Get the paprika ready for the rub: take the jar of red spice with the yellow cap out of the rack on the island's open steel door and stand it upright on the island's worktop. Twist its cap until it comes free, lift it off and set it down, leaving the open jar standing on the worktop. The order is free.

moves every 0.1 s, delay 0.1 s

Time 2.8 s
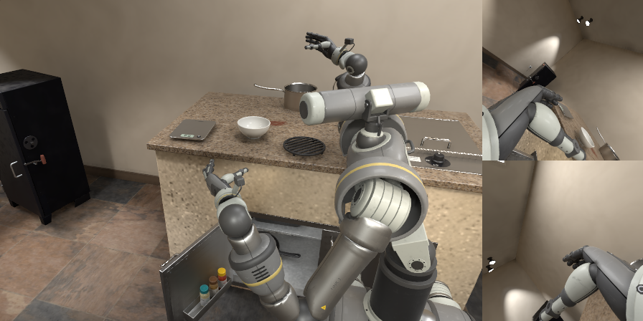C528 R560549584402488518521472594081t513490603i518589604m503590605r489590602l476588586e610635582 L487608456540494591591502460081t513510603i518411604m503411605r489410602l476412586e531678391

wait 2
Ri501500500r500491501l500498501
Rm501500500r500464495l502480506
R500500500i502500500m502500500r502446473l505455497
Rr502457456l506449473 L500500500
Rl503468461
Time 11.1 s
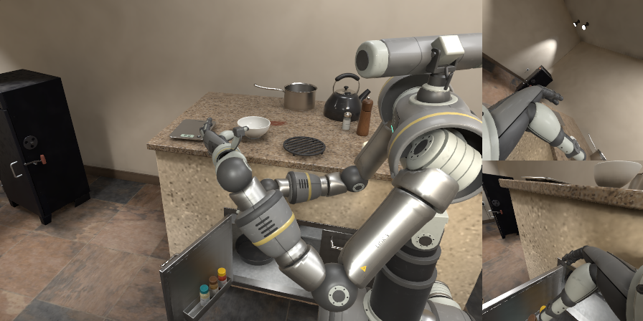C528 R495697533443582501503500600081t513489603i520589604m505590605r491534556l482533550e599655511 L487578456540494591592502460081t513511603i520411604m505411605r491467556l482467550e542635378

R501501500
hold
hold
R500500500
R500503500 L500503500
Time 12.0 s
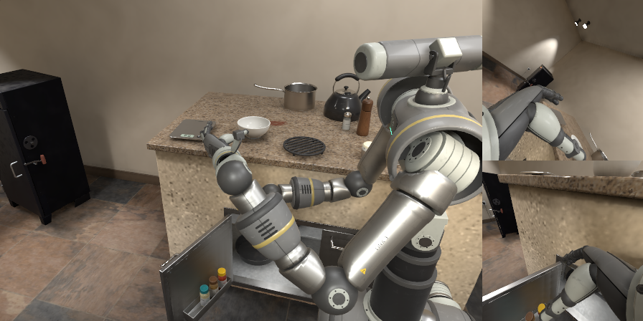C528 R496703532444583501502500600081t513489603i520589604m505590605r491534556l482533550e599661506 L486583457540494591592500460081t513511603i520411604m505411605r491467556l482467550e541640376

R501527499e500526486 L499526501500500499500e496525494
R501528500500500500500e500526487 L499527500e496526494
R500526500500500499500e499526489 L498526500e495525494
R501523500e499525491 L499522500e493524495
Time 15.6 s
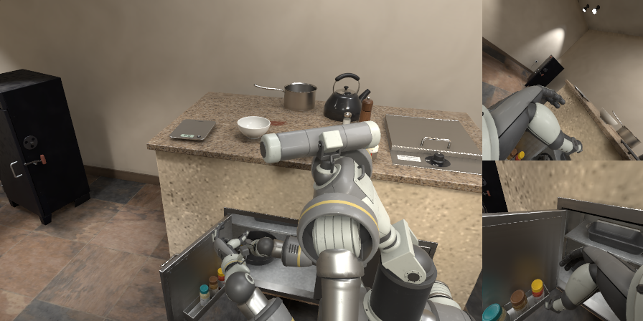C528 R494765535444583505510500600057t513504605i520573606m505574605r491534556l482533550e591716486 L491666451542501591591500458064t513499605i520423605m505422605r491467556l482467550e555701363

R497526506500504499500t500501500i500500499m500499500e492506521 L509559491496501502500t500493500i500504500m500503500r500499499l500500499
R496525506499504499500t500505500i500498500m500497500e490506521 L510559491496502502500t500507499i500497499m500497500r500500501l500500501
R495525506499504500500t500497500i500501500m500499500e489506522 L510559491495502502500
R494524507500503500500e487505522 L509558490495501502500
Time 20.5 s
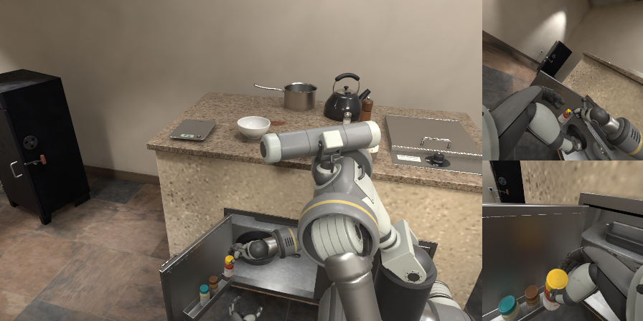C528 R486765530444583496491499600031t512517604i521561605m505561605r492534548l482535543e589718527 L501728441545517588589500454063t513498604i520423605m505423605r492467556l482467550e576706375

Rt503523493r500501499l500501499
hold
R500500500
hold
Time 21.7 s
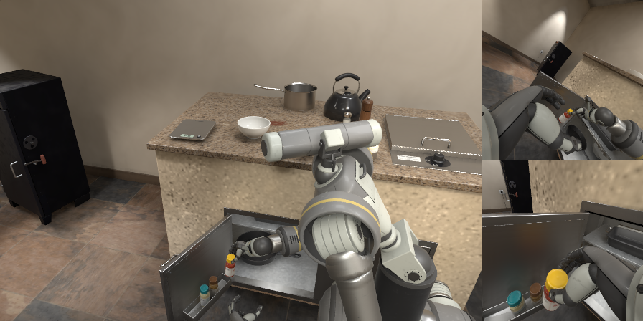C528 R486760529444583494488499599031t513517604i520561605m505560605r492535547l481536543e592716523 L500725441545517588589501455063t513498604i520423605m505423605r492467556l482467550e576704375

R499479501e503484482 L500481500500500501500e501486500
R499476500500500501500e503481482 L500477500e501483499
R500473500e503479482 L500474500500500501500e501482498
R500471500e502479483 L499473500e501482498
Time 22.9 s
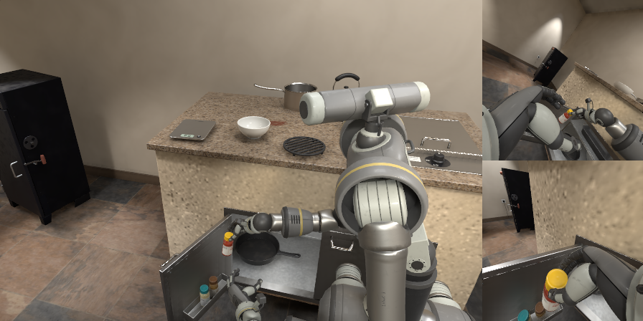C528 R485729530442581495489499599032t514517605i519561606m505560605r491536547l481536542e593689506 L500695441544517588589503455063t513498604i520423605m505423605r492467556l482467550e576682374

R501480500e500476492 L501480500e501481501
R501480500e500475493 L500480500e501481501
R501479500e500475493 L500479500e501480501
R501479500t500524493i499486496e499474494 L500479500e501480501
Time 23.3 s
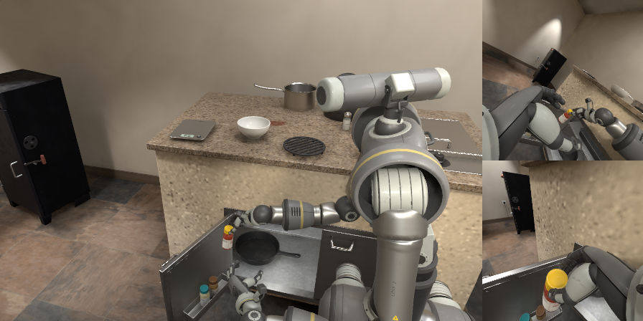C528 R485720530442581495489499599032t514517605i519561606m505560605r491536547l481536542e593678503 L500686441544517588589503455063t513498604i520423605m505423605r492467556l482467550e577673375

R501481500e499474494 L501481500e501480502
R501480500500500499500e499474494 L501480500e501480502
R501481500e499474494 L500481499e501480502
R501480499e499474495 L500480499499500500500e501479502
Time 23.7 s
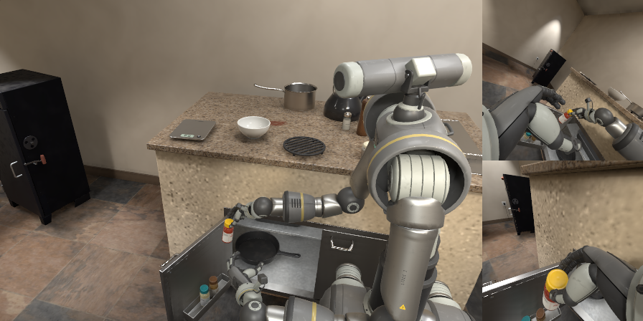C528 R486712530443582495489499599031t512517605i520561605m505560605r491536547l481536542e592667501 L500677441544517588589503455063t513498604i520423605m505423605r492467556l482467550e577665376

R501482499e499473496 L500481500e501479502
R501481500e498473496 L500481501e501478502
R501481500e498473495 L501482500500500499500e501478503
R501480499500500499500t504524493i499487497e498472495 L501481500e501478503
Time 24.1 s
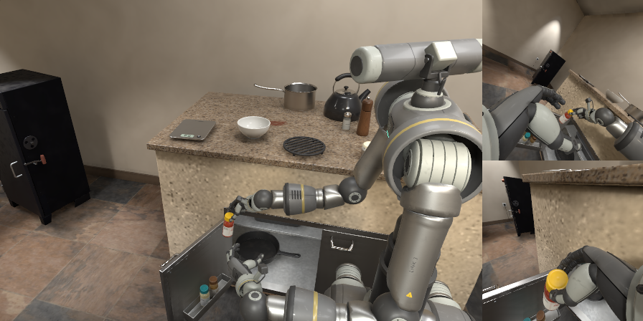C528 R486704529443582495489499599031t511517605i520561605m505560605r491536547l481536542e592655499 L500669441544518588589502455063t513498604i520423605m505423605r492467556l482467550e577655377

R501481500e498472496 L500480500e501478503
R501481500e498473497 L500481500e500478502
R501482500e498473496 L500481500e500478502
R501482499499500499500e498473496 L500481499499500499500e501478503
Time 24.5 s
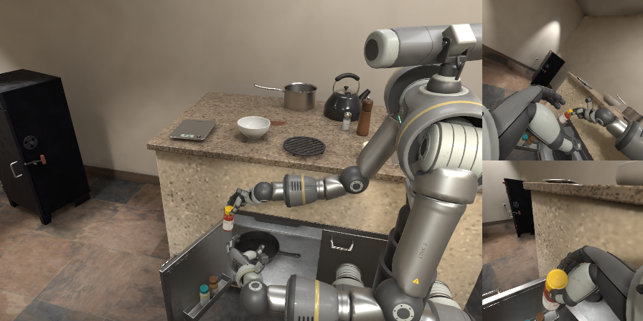C528 R487696529443582495489499599031t513517605i520561605m506560605r491536547l481536542e591643497 L501661441544517588589502455063t513498604i520423605m505423605r492467556l482467550e578646378

R501482499e497473497 L501482499e501478503
R501484500e497473498 L500484500e500478504
R501487501e496472499 L500487501e499478505
R501491500e496480498 L500491500e500485504
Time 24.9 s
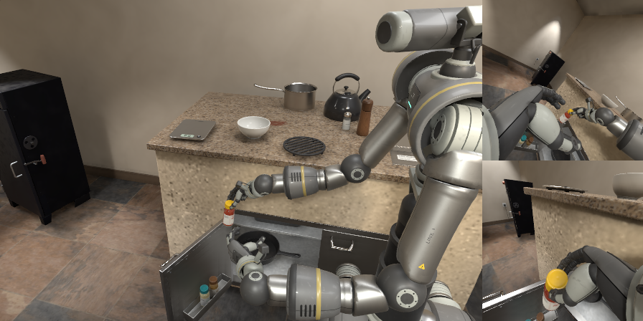C528 R487690529444583494489500599031t513517605i520561605m506560605r491536547l481536542e589632496 L501654441545518588589500455063t513498604i520423605m505423605r492467556l482467550e578636380

Re498490497 Le500493503
R501500499500500499500 L500499500500500499500
hold
L500498500
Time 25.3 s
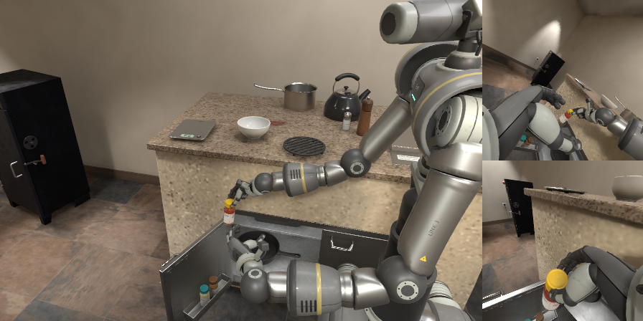C528 R487689529445583494489500599031t513517605i520561605m506560605r491536547l481536542e589629495 L501653441545517588589500455063t513498604i520423605m505423605r492467556l482467550e578634381

hold
hold
hold
hold
R507491491e513508498 L504501503501499500500
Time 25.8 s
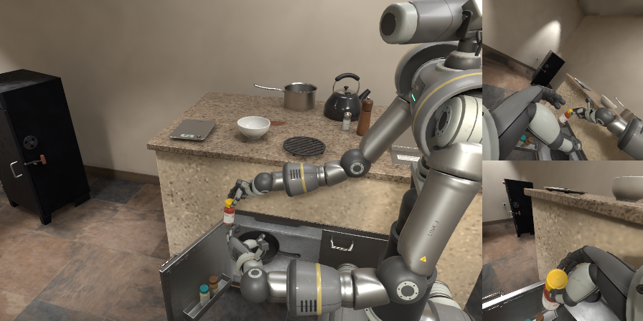C528 R487689529445583494489500599031t513517605i520561605m506560605r491536547l481536542e589629495 L501653441545517588589500455063t513498604i520423605m505423605r492467556l482467550e578634381

R515482481e526515498 L509504507503499499500
R522474471500499500500e534517500 L514505511504499498500
R524470465e535515504 L516507514504499498500
R526469462500499501500e531512509 L517508516505498498500
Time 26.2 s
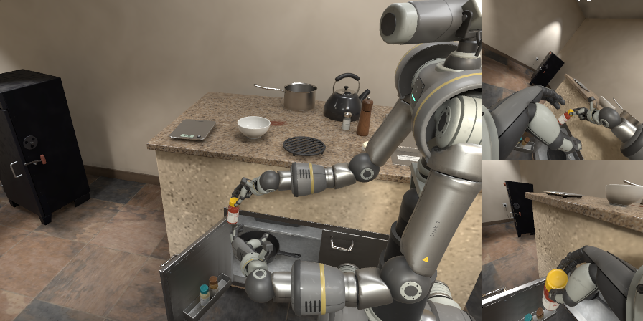C528 R494681520445583494488500599031t513517605i520561605m506560605r491536547l481536542e602635495 L505655445544513589590500456063t513498604i520423605m505423605r492467556l482467550e583637383

R527469462e526508514 L518509517505498498500
R527469463500499500500e520505517 L518507518505499498500e515504507
R527469463e513503518 L518507519505499498500e513503502
R526469463500499500500e507500519 L516506520504499498500e511502499
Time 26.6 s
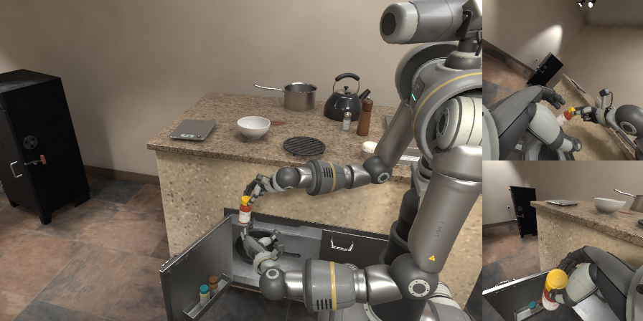C528 R505668503444583493487500599031t513517605i520561605m506560605r491536547l481536542e611638501 L513658452542505591591500458063t513498604i520423605m505423605r492467556l482467550e589639386

R526468463e501498519 L515505520503499499500e509501500
R526468464500499500500e498498510 L513503520502499499500e508502503
R525469465500499500500e500501496 L511502519e506501502
R523472467e502502487 L509501518e502500499
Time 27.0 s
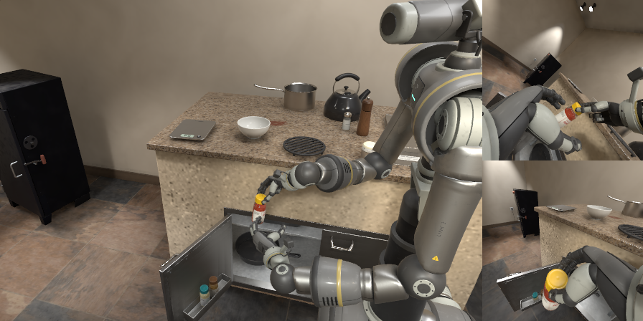C528 R517655487445583492485500599031t513517605i520561605m506560605r491536547l481536542e612638505 L519660461541500591591500459063t513498604i520423605m505423605r492467556l482467550e593639387

R520475471500499500500 L507500516e501500500
R516480477 L506500515e501501502
R512484483t504524493e504502483 L506500514e501501501
R507491490e505502487 L505500512
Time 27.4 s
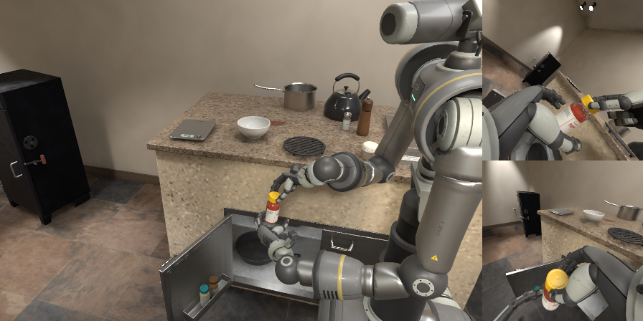C528 R525645475445583492484500599031t513517605i520561605m506560605r491536547l481536542e613639498 L522660468541500591591500459063t513498604i520423605m505423605r492467556l482467550e593639387

L505499510e499499499
L504499509e499500499
L502500506e500500501
L501500503e500501502
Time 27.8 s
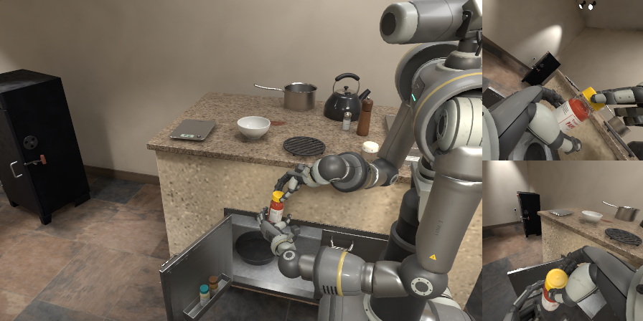C528 R526644474445583492484500599031t514517605i520561605m506560605r491536547l481536542e613639497 L524660472541500591591500459063t513498604i520423605m505423605r492467556l482467550e593639387

Le500500501
hold
L500500500
hold
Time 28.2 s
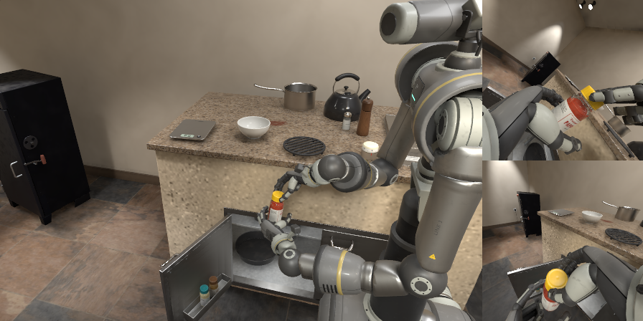C528 R526644474445583492484500599031t514517605i520561605m506560605r491536547l481536542e613639497 L524660472541500591591500459063t513498604i520423605m505423605r492467556l482467550e593639388

hold
R500499500497500498500
R499499501494500494500t501524493m499490498
R499499501493500492500
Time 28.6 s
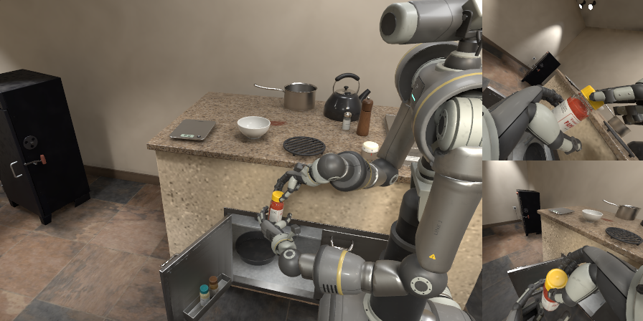C528 R526644474448585488485505599031t514517605i520561605m505560605r491536547l481536542e613639496 L524660472541500591591500459063t513498604i520423605m505423605r492467556l482467550e593639388

R499499501493500492500
R499499501495500495500
hold
hold
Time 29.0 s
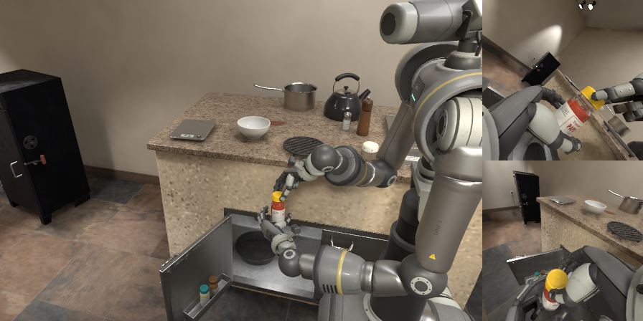C528 R526643474454587482485513598031t513517605i520561605m505560606r491536547l481536542e611638494 L524660472541500591591500459063t513498604i520423605m505423605r492467556l482467550e593639388

Rt503526492i498485496m500489496 Lt500499500i500502500m500501500
Rt504533487i498481494m500485494 Lt500495500i500506500m500505500
Rt504534486 Li500506500
Lt500495500i500506500m500505500
Ri497481494m500484494 Lt500495500i500506500m500505500
Lt500495500i500506500m500505500
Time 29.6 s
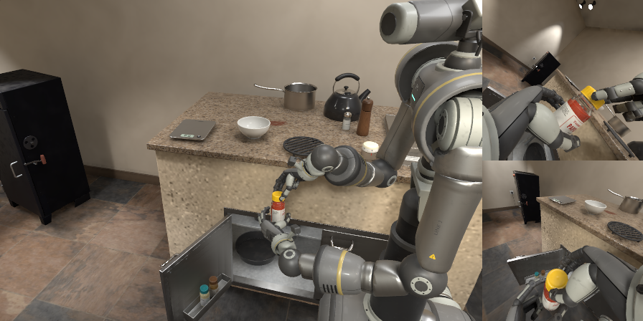C528 R526643474454587482485512598031t513517604i521561605m505560605r491536547l481536542e611638494 L524660472541500591591500459052t513493604i520430605m505428605r492467556l482467550e593639388

Lt500496500i500505500m500505500
Lt500496500i500505500m500505500
Lt500496500i500505500m500505500
Lt500496500i500499500m500505500
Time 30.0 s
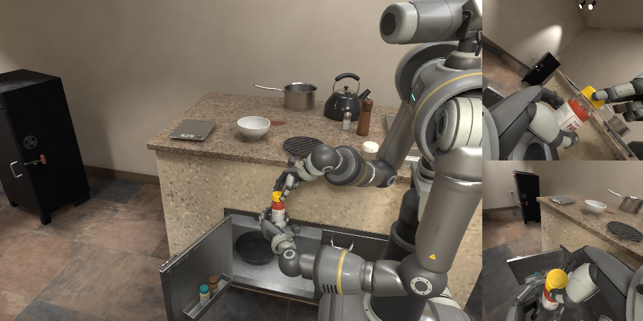C528 R526643474454587482485512598031t513517604i520561605m505560605r491536547l481536542e611638494 L524660472541500591591500459041t513488605i520436605m505435605r492467556l482467550e593639388

Lt500501500m500505500
Lm500505500
Lt500489498i500506499m500505498r500500499l501500499
Lt502474494i499513498m500510496r500500498l501500498
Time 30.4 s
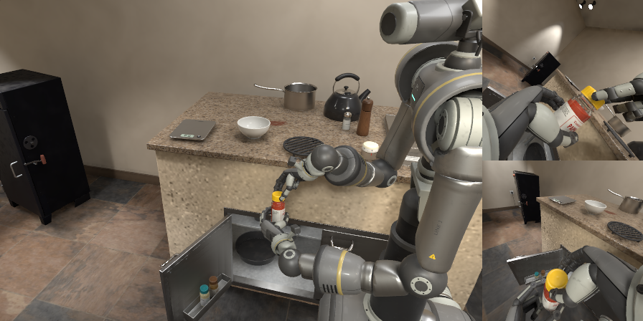C528 R526643474454587482485513598031t513517604i520561605m505560605r491536547l481536542e611638494 L524660472541500591591500459040t513489605i520435605m505439606r492467556l482467550e593639388

Lt503463488i498518496m500515494r500500497
R500500500500497500500 L500500500501501500500m499516494l501500498
R500500501500493500500 L500500500501503500500t503465488i498518496m499518494r500500498l501500498
R500499501500488500500 L499500501500505500500r500500498
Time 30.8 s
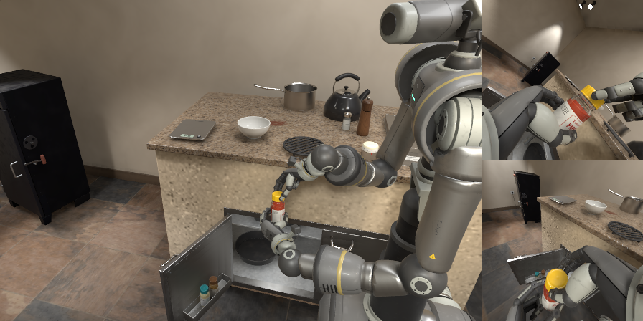C528 R526644474455587481482513598031t514517604i520561605m505560605r491536547l481536542e611638496 L524660472542500591591500458034t513485604i519438605m505439605r492466553l483467548e593639388

R500499501500484500500 L499500501499507500500i499518495r500500498l500500498
R499499501500480501500e504500525 L499500501500509500500
R498499501499476501500t498534487m500486495 L499500501500511500500m500516494r500500498l500500498
R497499500502472499500t495534487 L499500502499513501500
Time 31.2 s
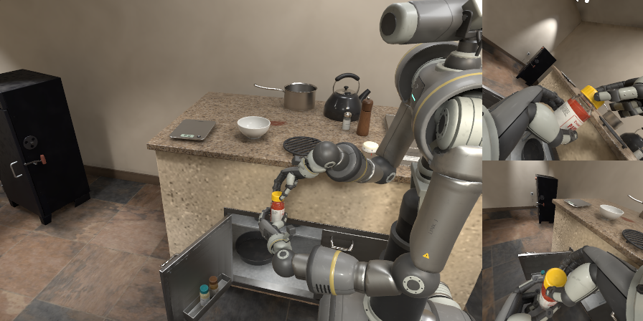C528 R526644474461587471459512591030t520517604i519561605m505558605r491536547l481536542e613639505 L524660472550500586586500450034t514486605i520439605m505440605r492467551l482467546e586638388

R497498499505469496500 L499500502499515501500t502464487i499516496r500499498l500500498
R497498499508465495500t493534486e488488537 L498500502499516501500
R497499500510462496500 L496499502499517502500
R498499500513457499500t502533487m500484494 L496499503498519502500
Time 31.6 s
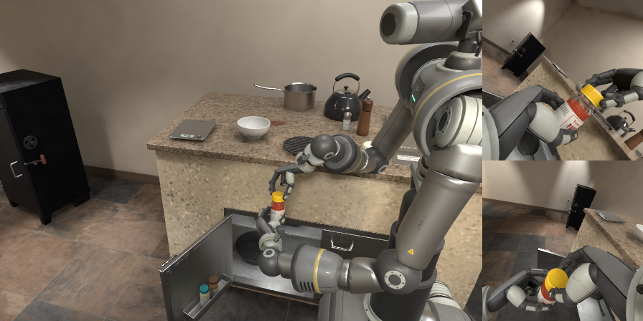C528 R525643474481592466423507563030t511518604i520561605m505560606r491536547l481536542e609634519 L524660472567502574574500433034t514485604i520439605m506440605r492466549l482467544e575635390

R499499498516453501500 L496499502498521502500t502464487r500499499l500499499
R500499498517451504500 L495499501497522502500
R500500498517451507500e486472540 L495499501497521503500
R501500499515451509500 L495499501497520503500
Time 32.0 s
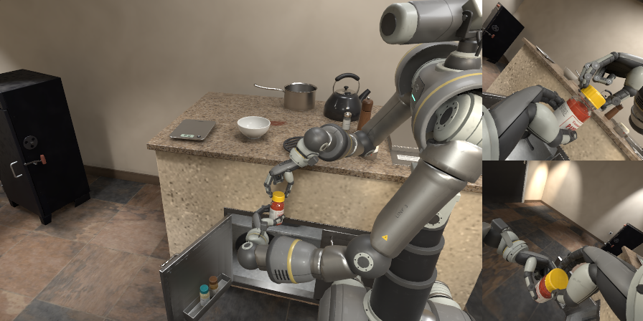C528 R525643473496598482400496500030t510518604i520561605m506561606r491536547l481536542e604624536 L523660472586506550550500414034t512485604i521439605m506439605r492465548l482466543e559628399

R502500500513451510500t506533487m499483493 L495498501496518502500t505465487m498518493r499499499l500499500
R502500501509450509500 L496498499496512503500
R502500501506451507500 L497499498
R501501502505452506500 L498500498498501502500
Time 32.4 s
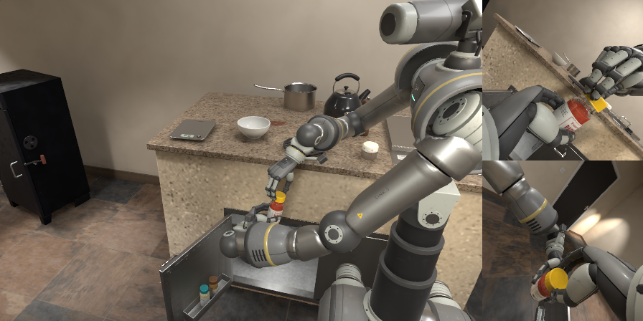C528 R525643473489599493428488432031t511518604i520561605m506561606r491536547l481536542e599611549 L522660472595511531531497405033t510484604i521438605m505438606r491464547l481465543e550622406

R500501502505452505500 L497499498498500503500
R500500502506451505500e474482497 Lt508466487i497518495
R500500501506451505500 L498499498499499501500
R500500501507451504500t506533487
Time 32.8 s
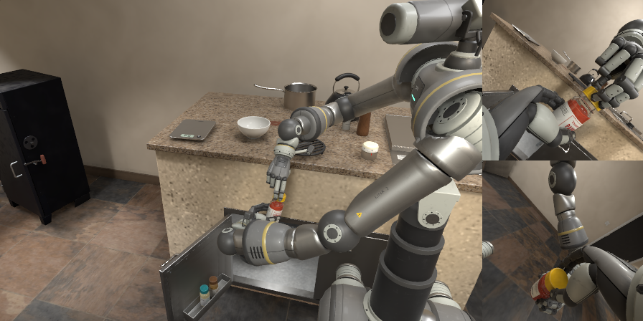C528 R525643473486599491491490401031t511518604i520561605m506561606r491536547l481536542e589603550 L522660472594515530531497405033t511484604i520438605m505438606r491464547l481465543e550622404

R500500500507451504500
R500500500507451505500 L500500500
R500500500507451505500
R500500500508451505500
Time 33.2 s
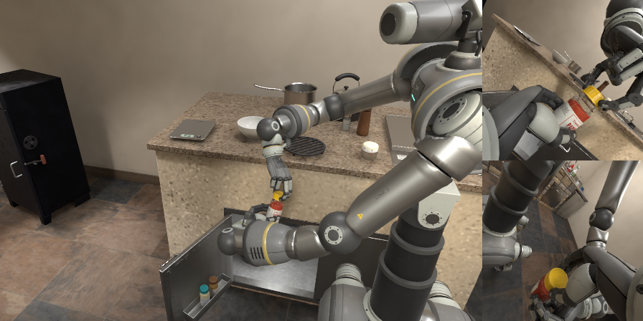C528 R525643474486599491559500419031t514517604i520561605m506560606r491536547l481536542e575598540 L522660472594516531532496405033t513484604i519438605m504439605r491464547l481465543e550622404

R500500499507452505500
R500500499507452504500e475483474
R501501500507452504500
R500501500506458504500t501534487e482480482
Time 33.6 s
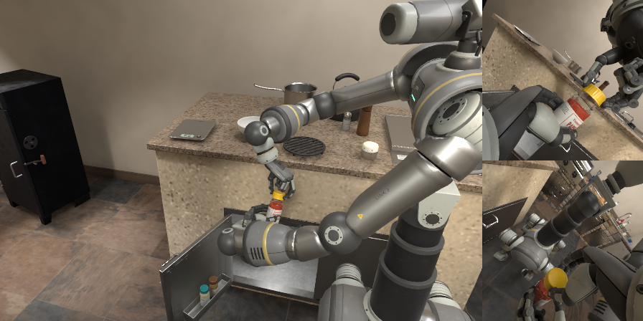C528 R525642474487599492597511478031t515517604i520561605m506559605r491536547l481536542e564591529 L522660471594515531532496405033t514484604i519438605m504439605r491464547l481465543e550622404

R500501499504468503500e485476489 Lt503466488
R501498500502481502500e489478495
R502496500
R501496501
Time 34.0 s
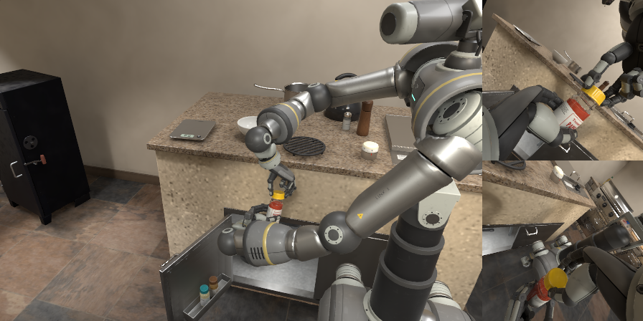C528 R525642474486599491597515519030t515517604i520561605m506559605r491536547l481536542e559583527 L522659472594515531532496405033t514484604i519438605m504439605r491464547l481465543e550622404

Re498496501 Lt502466488
R500498499500500500500t500534487
hold
R501499500t501532488i499482495m499485494 Lt502468489i499518495m500516494
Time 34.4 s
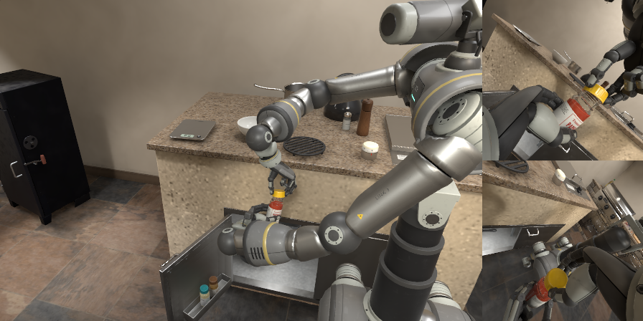C528 R525641474486599491597515519031t513517604i520561605m506560606r491536547l481536542e559581527 L522660472594515531532496405033t513484604i519438605m504439605r491464547l481465543e550622404

R502490501500503500500t501528491i499485496m499487495 Lt502472491i499515496m500514495
R502479503499508499500t501525493i499486497m499488496 Lt502475493i500514497m500512496
R499474514498521497500t502523494i498487497m499489496 Lt502477494i500512497
R493477529497535495500t502522494i498488497m499490496 Lt502478495m500511496
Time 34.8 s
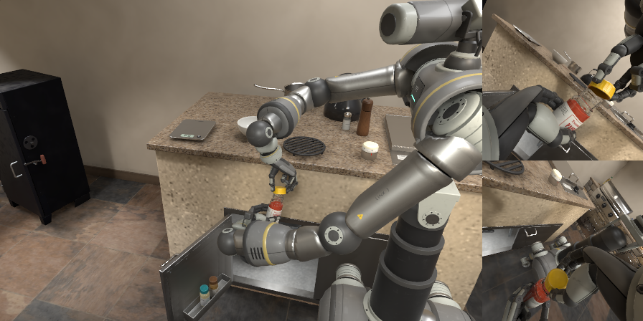C528 R526635475487599492598514510031t511517604i521561605m505560606r491536547l481536542e560579532 L522660471594515531532496405034t512485604i520438605m505439605r491464547l481465543e550622404

R488487540497543493500t503521495i498490498m500491497e520498534 Lt502479496i499511498
R485498544497546493500t503520495e521501532 Lt503480496i499510498m500510497
R483504545498546494500m500492497e523504530
R483506545498546495500t503519495e524505528 L500500500t503480496m500509497
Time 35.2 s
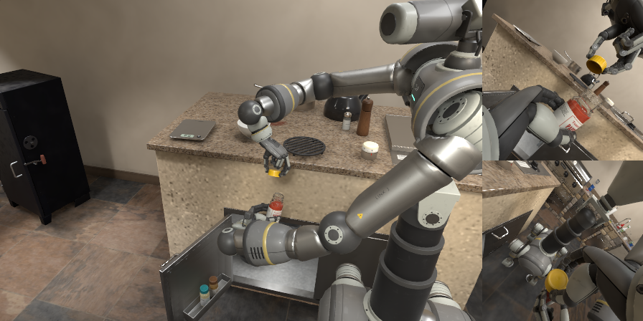C528 R521631492491599495585504448031t512516604i520561605m505560605r491536547l481536542e570580545 L522660472594515531532496405034t512486604i520438605m505439605r491464547l481465543e550622404

R483506546499546495500e525504526 L499498502500499500500
R483506546500546496500e524502524 L499496505501496500500t502481496i499509498
R483507545500546496500t502518496m500492498e524501522 L498494508501493499500
R483506545500546497500e524500521 L497491511502491498500t503481496
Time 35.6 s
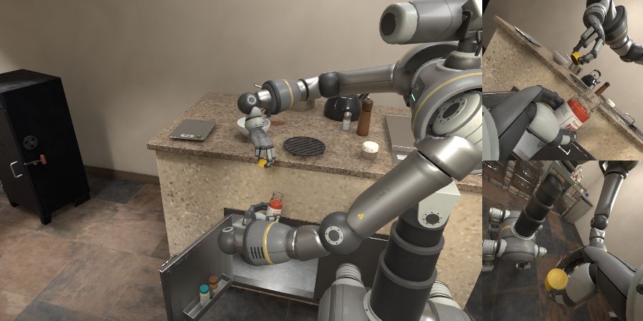C528 R514633512496600498533499406031t513516604i520561605m505560605r491536547l481536542e580581555 L521659473593515534535497406034t512486604i520438605m505439605r491464547l481465543e552623403

R483506546501546497500 L496489514502489498500
R483506546501546497500 L497489514502488498500
R483506545499546496500 L497489514502488499500
R483506545498546495500 L496489515502488499500
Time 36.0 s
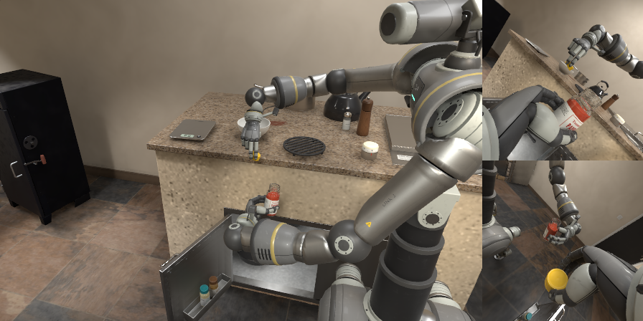C528 R507636532500600499465499406032t513516604i520561605m505560605r491536547l481536542e589581562 L520654479586511549550498413034t513486604i520438605m505439605r491464547l481465543e558628400

R483506546496545494500e509496507 L496489516503488498500e512507496
R483506546493545493500e505497504 L497489515503488498500
R484506546490545494500e504498503 L497489514502488498500
R487507547489545495500 L497488515502488498500
